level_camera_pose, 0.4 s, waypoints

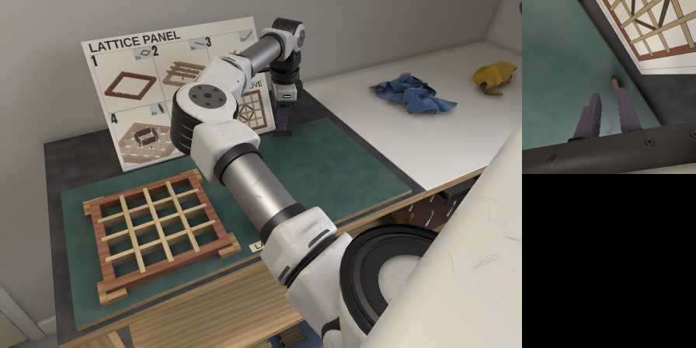R 61 505 763, 0 100 -1, -8 1 100, 22. Camera 567, 1 67 74, 100 -2 0
R515626441500600499492501600022

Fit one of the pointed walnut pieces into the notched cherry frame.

R518626444500600500486500599022
